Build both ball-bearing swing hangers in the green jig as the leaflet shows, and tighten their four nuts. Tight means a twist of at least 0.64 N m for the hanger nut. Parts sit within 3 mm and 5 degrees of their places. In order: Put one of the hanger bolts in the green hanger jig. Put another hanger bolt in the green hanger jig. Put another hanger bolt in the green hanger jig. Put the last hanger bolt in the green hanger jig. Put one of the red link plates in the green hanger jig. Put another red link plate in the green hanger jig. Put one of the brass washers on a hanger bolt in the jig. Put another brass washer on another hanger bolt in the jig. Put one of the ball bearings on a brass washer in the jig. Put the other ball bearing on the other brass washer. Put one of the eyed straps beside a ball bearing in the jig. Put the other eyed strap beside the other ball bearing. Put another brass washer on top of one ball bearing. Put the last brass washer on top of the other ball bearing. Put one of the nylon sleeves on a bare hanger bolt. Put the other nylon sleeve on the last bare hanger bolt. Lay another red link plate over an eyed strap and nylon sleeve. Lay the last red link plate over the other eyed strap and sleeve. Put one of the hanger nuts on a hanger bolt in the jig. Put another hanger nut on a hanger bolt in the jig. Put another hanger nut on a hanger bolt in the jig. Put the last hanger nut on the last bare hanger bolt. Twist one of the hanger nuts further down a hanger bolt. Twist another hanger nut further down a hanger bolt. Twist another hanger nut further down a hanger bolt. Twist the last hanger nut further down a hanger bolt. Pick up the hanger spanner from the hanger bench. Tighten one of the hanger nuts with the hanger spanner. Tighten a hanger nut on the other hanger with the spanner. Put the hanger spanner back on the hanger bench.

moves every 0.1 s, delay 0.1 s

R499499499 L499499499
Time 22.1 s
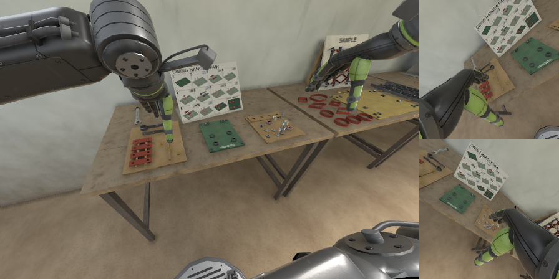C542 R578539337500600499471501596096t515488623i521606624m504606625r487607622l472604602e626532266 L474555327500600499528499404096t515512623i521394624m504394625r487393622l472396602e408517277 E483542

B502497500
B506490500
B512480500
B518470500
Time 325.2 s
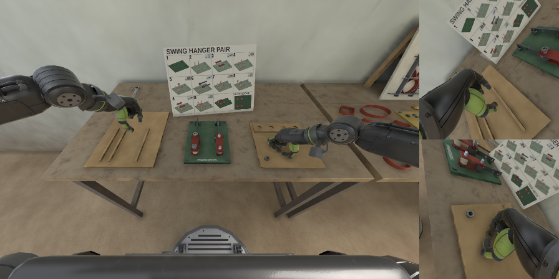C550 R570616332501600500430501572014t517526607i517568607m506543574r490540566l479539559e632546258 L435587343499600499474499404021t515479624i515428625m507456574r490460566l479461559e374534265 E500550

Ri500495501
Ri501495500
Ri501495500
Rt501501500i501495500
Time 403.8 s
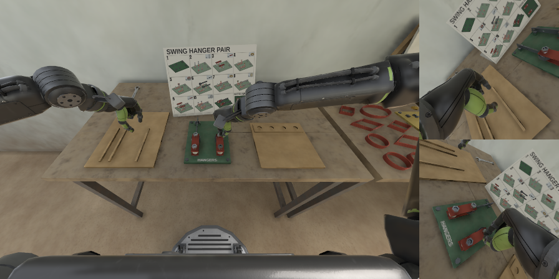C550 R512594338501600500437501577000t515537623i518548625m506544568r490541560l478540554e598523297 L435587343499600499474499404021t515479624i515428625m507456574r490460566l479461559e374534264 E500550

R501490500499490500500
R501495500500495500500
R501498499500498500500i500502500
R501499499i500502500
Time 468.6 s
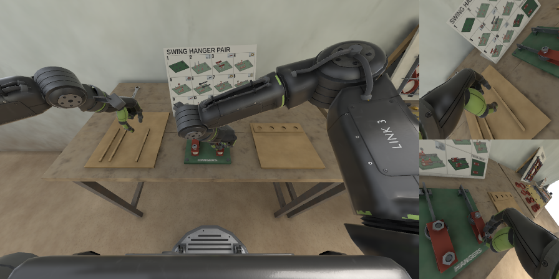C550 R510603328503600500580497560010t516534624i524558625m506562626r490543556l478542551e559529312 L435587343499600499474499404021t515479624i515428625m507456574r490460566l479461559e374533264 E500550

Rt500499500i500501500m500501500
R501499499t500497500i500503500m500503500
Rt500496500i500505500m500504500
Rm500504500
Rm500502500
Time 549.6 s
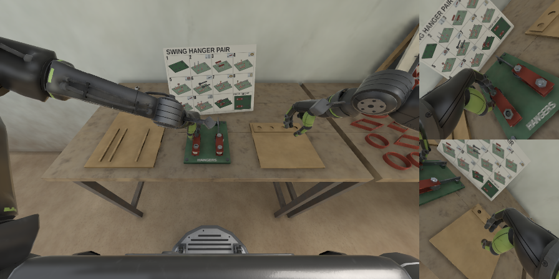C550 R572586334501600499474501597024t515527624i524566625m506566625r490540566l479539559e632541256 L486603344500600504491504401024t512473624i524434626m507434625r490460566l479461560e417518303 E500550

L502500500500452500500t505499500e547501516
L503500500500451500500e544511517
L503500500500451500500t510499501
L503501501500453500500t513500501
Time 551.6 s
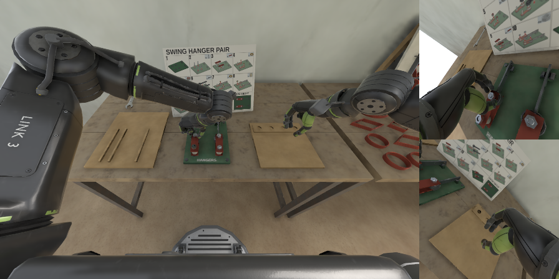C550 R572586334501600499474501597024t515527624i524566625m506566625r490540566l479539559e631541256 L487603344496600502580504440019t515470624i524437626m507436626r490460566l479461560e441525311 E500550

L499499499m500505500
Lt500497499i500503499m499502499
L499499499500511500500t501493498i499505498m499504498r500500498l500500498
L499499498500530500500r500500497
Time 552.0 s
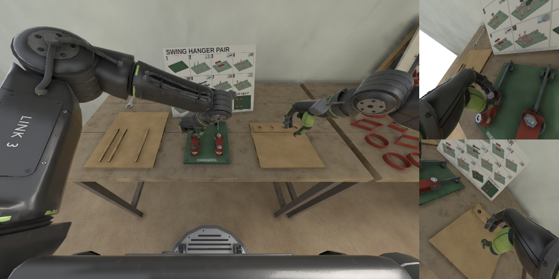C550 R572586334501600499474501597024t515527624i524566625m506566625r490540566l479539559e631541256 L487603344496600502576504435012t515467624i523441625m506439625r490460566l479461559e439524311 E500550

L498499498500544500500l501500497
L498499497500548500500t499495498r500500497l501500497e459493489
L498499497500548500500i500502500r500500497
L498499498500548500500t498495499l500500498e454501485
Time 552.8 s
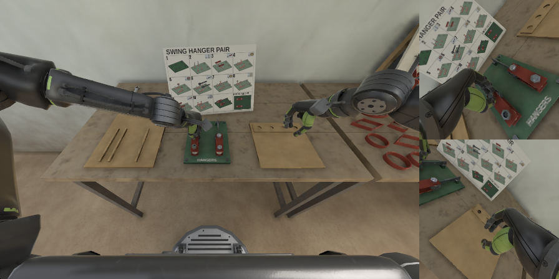C550 R572586334501600499474501597024t515527624i524566625m506566625r490540566l479539559e632541256 L487603343501600503445503417011t515466624i524441625m506439625r490460559l479461554e407522299 E500550

L498499499500526500500e497490493
L498500499499524500500t499497499l500499499
L498499500500523499500i499502499m500503499r500498500l500499499
L498499500500522499500l500499500e489517501
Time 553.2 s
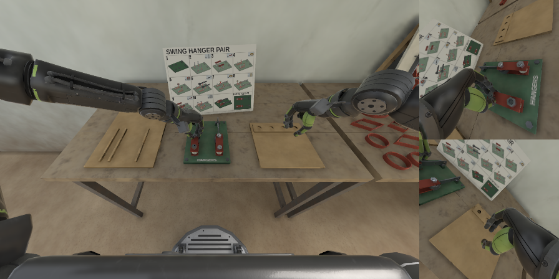C550 R572586334501600499474501597024t515527624i524566625m506566625r490540566l479539559e631541256 L487603343502600502421503438011t515466624i524442625m506439625r490459558l478460553e405519297 E500550

L498499500500521500500t499497499e482535503
L498499500500522500500t499496498e483542504
L498498500500523500500e487544504
L498498500500530500500i500503499r500500499e495548507
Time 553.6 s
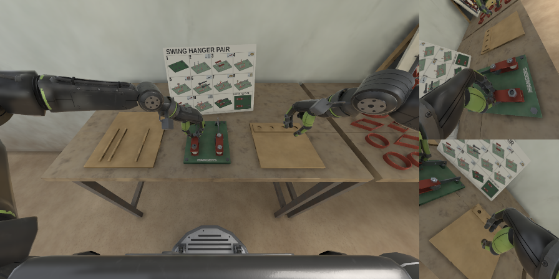C550 R572586334501600499474501597024t515527624i524566625m506566625r490540566l479539559e631541256 L487603343503600501404503472011t515466623i523441625m506439625r490458558l478459553e399536298 E500550

L498499500501537500500l500500499
L498499501501542500500
L498499501500545500500
L499499501500547500500
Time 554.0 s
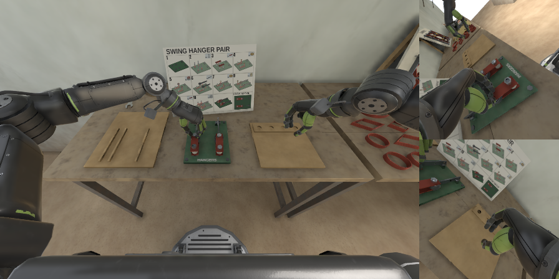C550 R572585334501600499474501597024t515527624i524566625m506566625r490540566l479539559e631541256 L486602344503600499404503527011t515466623i524442625m506439625r490458557l478459552e406549305 E500550

L499499501500548500500e545506522
L499499501500549500500
L500499501501549500500e554495518
L500499501501549501500
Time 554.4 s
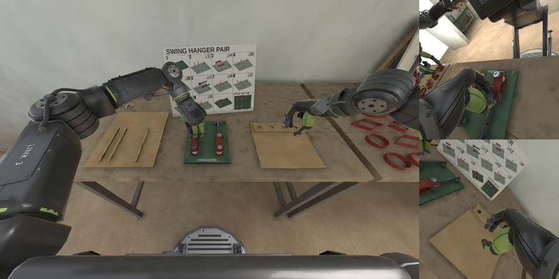C550 R572586334501600499474501597024t515527624i524566625m506566625r490540566l479539559e631541256 L486603344504600496446505584010t515466623i524442625m506439625r490458557l478459552e426552313 E500550

L500499501501548502500
L500500501501547502500t499497500e550493504
L500499500501546501500e544479501
L500499500501537501500e534475498
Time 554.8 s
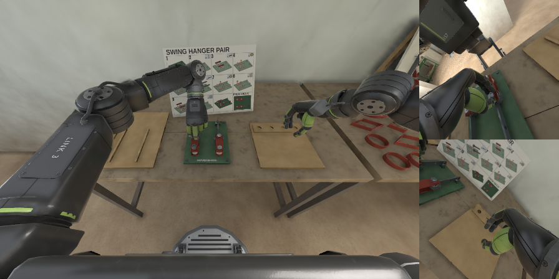C550 R572586334501600499474501597024t515527624i524566625m506566625r490540566l479539559e631541256 L487602344501600495513505599010t515467624i524443624m506439625r490458557l478459552e446547315 E500550

L499499500501519502500t499496499
Lt499495499
hold
L499500500
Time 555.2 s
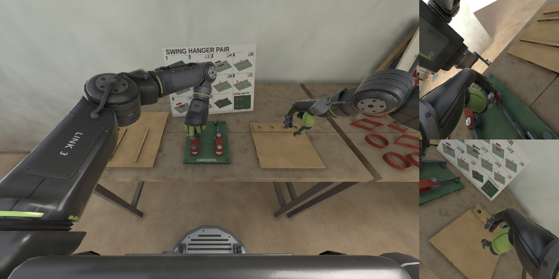C550 R572586334501600499474501597024t515527624i524566625m506566625r490540566l479539559e631541256 L486602345499600495530505595009t515466624i524443624m506440625r490458557l478459552e450543315 E500550

Li499502500m500503500
L499500499501500500500
hold
Lt499498499i500501499m500502499r500500501l501500501
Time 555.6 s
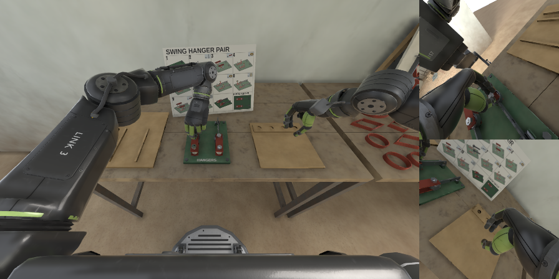C550 R572586334501600499474501597024t515527624i524566625m506566625r490540566l479539559e631541256 L486602345499600496530505595009t515466624i523444625m506440625r490458558l478459552e450543315 E500550

Lt499499500i500501500m500501500
Lt500499500i500499500m500499500r500500499l499500500
Lt500502500i500498500m500498500r500500499l499500499
Lt500504500i500496500m500496500
Lt500506500i500493500m500495500r500500502l501500501
Li500492501m500495500r500502503
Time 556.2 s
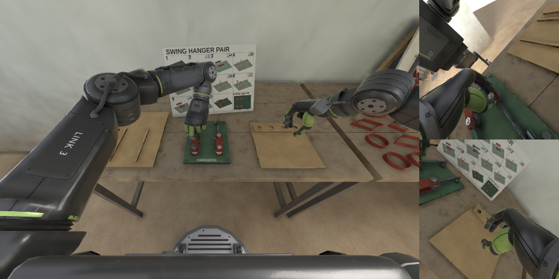C550 R572586334501600499474501597024t515527624i524566625m506566625r490540566l479539559e631541256 L486603345499600496530504595017t514470624i523439625m506436625r490458557l477459552e450543315 E500550

Li500495501m500498500r500502506l501501505
Lr500501505
L499498499500491500500r500500504l500500503
L498497499500472500500r500500502l500500502
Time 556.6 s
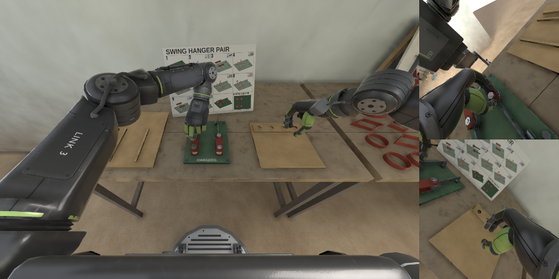C550 R572586334501600499474501597024t515527624i524566625m506566625r490540566l479539559e631541256 L486602345499600496525504597023t515473624i523434626m506434625r490460564l478460557e449544315 E500550

L497496499501458500500r500500502l500500502e468499500
L497497498500453500500e459495497
L498498497500451499500
L498499497500451499500r500500501l501501501
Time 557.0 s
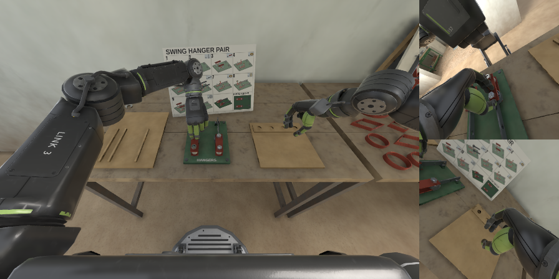C550 R572586334501600499474501597024t515527624i524566625m506566625r490540566l479539559e631541256 L486602344501600497458504591023t515473624i523434626m506434625r490460565l478460559e432543314 E500550

L498498497500452499500
L499498497500452499500
L500498497500452499500
L500499498501452499500e461485478
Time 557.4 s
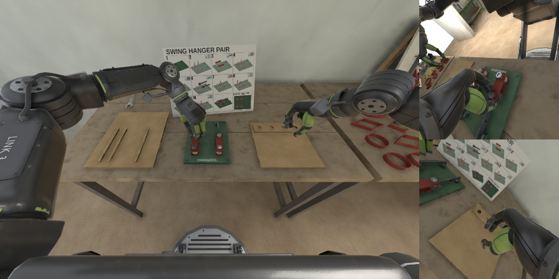C550 R572586334501600499474501597024t515527624i524566625m506566625r490540566l479539559e631541256 L486602344503600498409503540023t515473624i523434626m506434625r490460566l479461559e411541306 E500550

L500499498501452500500
L500499497500453499500e482468481
L501498497501460499500
L500498498501473499500
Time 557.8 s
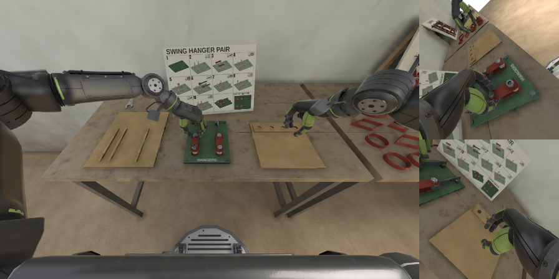C550 R572586334501600499474501597024t515527624i524566625m506566625r490540566l479539559e632541256 L486602344503600500402503481023t515473624i523434626m506434625r490460566l479461559e403527299 E500550

L501499498500485499500
L500500499500490500500
L499500499500491500500
L499499499500491500500e516476497
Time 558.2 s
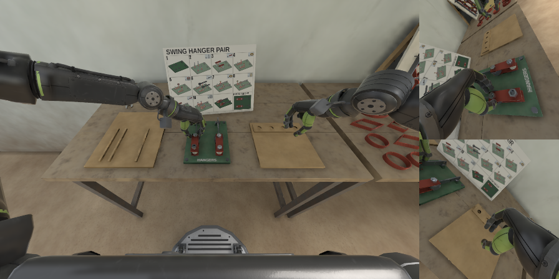C550 R572586334501600499474501597024t515527624i524566625m506566625r490540566l479539559e631541256 L487602344503600502409503458023t515473624i523434626m506434625r490460566l479461559e406518297 E500550

L500499498500491500500
L500499499501490500500
L499499499500490501500e523477496
L499499499500490501500e515486497
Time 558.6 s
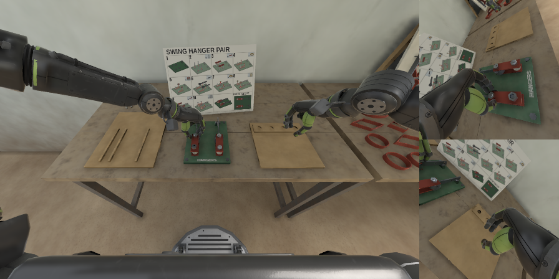C550 R572586334501600499474501597024t515527624i524566625m506566625r490540566l479539559e631541256 L487602344503600502416504445023t515473624i523434626m506434625r490460566l479461559e416507295 E500550

L499500499500490500500e507493498
L499500499500489500500e503497500
L499499499500488500500
L499498499501488500500
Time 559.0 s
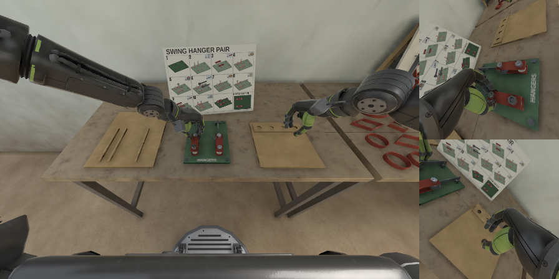C550 R572586334501600499474501597024t515527624i524566625m506566625r490540566l479539559e631541256 L486602343501600502426503433023t515473624i523434626m506434625r490460566l479461559e416507295 E500550

L499499500501488499500e483518504
L499499500500488499500
L499499500500487500500
L500499499500488500500
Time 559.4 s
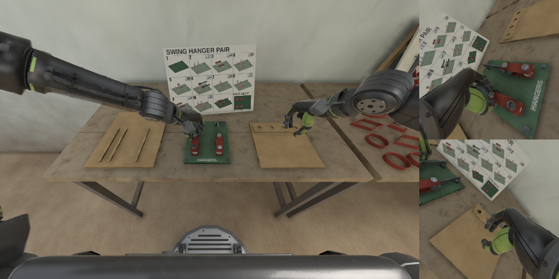C550 R572586334501600499474501597024t515527624i524566625m506566625r490540566l479539559e632541256 L487602344501600503442503419023t515473624i523434626m506434625r490460566l479461559e412512297 E500550

L499499499500483500500
L499500500500469500500e510511511
L500500500501457500500e522512517
L500499500501452500500
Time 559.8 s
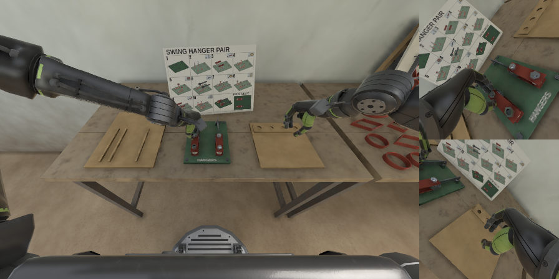C550 R572586334501600499474501597024t515527624i524566625m506566625r490540566l479539559e632541256 L487602344501600504473504404023t515473624i523434626m506434625r490460566l479461559e416516301 E500550

L500499500500451501500
L501499500500451501500
L501499500500452500500e537522518
L500499500500452500500e530530517
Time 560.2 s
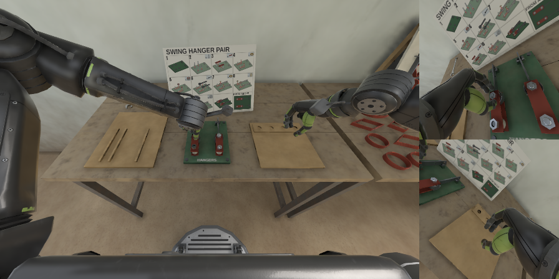C550 R572586334501600499474501597024t515527624i524566625m506566625r490540566l479539559e631541256 L487602344497600504544505410023t515473624i523434626m506434625r490460566l479461559e432521308 E500550

L498500500500459500500
L499500499500479501500
L500499498499494501500
hold
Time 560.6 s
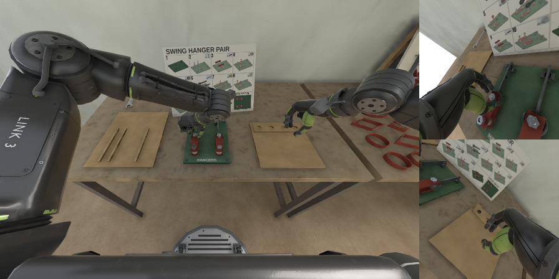C550 R572586334501600499474501597024t515527624i524566625m506566625r490540566l479539559e631540256 L487602344495600502580505440023t515473624i523434626m506434625r490460566l479461559e439526311 E500550

hold
L499500499500506499500
L500500499500512499500
L499499499500518500500
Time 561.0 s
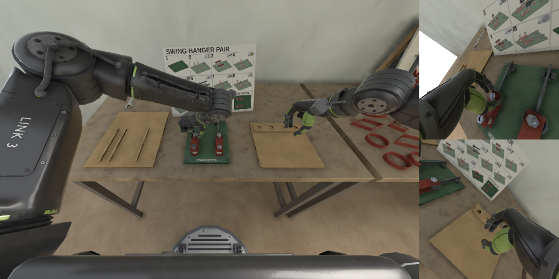C550 R572586334501600499474501597024t515527624i524566625m506566625r490540566l479539559e631541256 L487602344496600502576504435023t515473624i523434626m506434625r490460566l479461559e438526311 E500550

L500499498500523500500
L500499497500523499500
L500499498500521499500e484494495
L499500498500516500500
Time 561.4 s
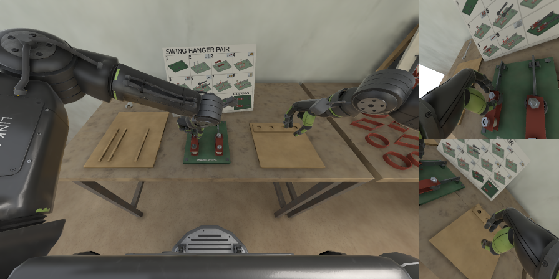C550 R572586334501600499474501597024t515527624i524566625m506566625r490540566l479539559e631541256 L487602344497600503549504413023t515473624i523434626m506434625r490460566l479461559e430524309 E500550

L499500498500511500500t500495500i500506500m500505500
L500500499
Lm500505500
Li500502499m500501499
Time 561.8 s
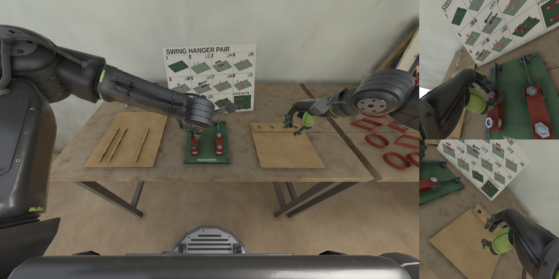C550 R572586334501600499474501597024t515527624i524566625m506566625r490540566l479539559e631541256 L487602344498600503540504408015t515469624i523439626m506438625r490460566l479461559e428524308 E500550

L499500499500504500500t501495499i500503499m500502499r500500498l500500498
L499500498500520500500t501495498r500500497
L498499498500537500500t501494498i500504499m500503499l501500497e465500489
L497499498500544499500i499505499m500504499r500500497
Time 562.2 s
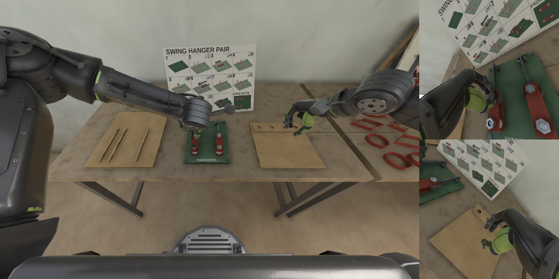C550 R572586334501600499474501597024t515527624i524566625m506566625r490540566l479539559e631541256 L487603344498600503511504401011t516466623i524440625m506439625r490460564l479461557e420524306 E500550

L498499498500545499500t499496499r500500497l501499497e459503483
L498500498500546500500
L498500498500544500500r500500497l500500498e475498484
L498500498499536499500l500500498e488490488
